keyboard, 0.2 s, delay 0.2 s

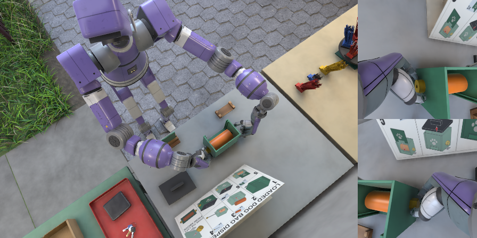R 51 1148 286, 32 55 77, 44 63 -64, 10, tips 15 30 124, 15 65 125, 6 45 63, -10 43 56. L 197 1148 387, -88 47 -4, -40 -71 58, 23, tips 15 -20 124, 15 -73 125, 7 -43 74, -10 -40 66. Base. Camera 2037, -7 93 37, 100 7 0

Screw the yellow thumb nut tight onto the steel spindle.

R> x10 L> x7 thumb 0 -4 1 index 0 4 0
